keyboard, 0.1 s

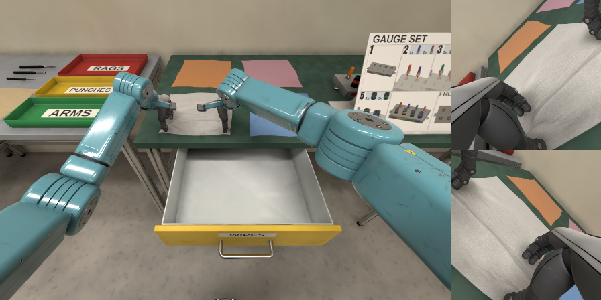R -5 445 523, 0 100 1, -11 -1 99, 62, tips 15 9 124, 21 85 126, 4 86 125. L -203 445 522, 0 100 1, -1 1 -100, 50, tips 15 -15 124, 21 -77 125, 4 -82 125. Base. Head 0 49. Camera 1310, 0 75 66, 100 0 0

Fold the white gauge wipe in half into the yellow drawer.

R> x25 thumb 1 4 -1 index 0 -2 -1 middle 0 -1 -1 L> x21 middle 0 1 0
